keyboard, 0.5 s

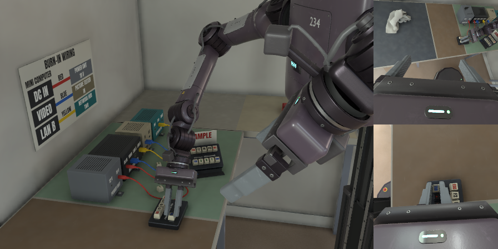R -62 643 873, -15 80 -58, -97 0 25, 16. L 74 236 421, -53 73 43, 49 -15 86, 110. Base. Camera 687, -1 40 92, 100 3 0

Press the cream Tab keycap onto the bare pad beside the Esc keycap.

R> a1 f2 x16
